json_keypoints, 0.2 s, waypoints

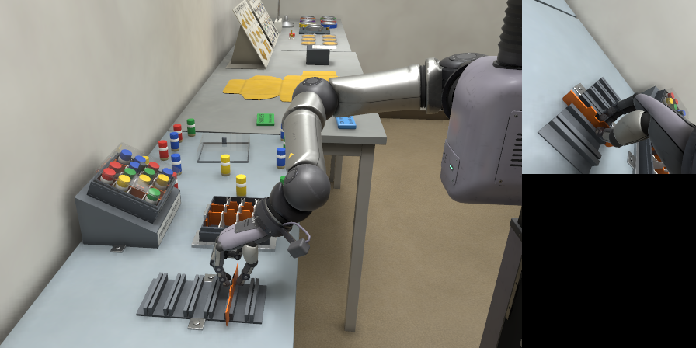R 472 125 38, 9 0 -100, 100 -1 9, 9, tips 13 28 104, 20 50 106, 6 50 105, -8 34 55. Base. Camera 367 752 533, 9 -90 -43, -100 -9 0
{"arm": {"points": [461.2, 125.1, 157.6, 457.7, 125.0, 36.7, 486.7, 124.8, 39.4], "thumb": [12.6, 28.4, 104.4], "index": [20.1, 49.8, 105.6], "middle": [5.7, 50.4, 105.3], "ring": [-8.3, 33.6, 55.1]}, "base": [0.0, 0.0, 0.000]}

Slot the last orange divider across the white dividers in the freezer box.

{"arm": {"points": [461.1, 125.1, 157.8, 460.5, 125.1, 37.2, 483.7, 124.9, 39.4], "thumb": [12.6, 32.4, 104.4], "index": [20.1, 44.8, 105.6], "middle": [5.7, 46.3, 105.3], "ring": [-8.3, 33.7, 54.7]}}
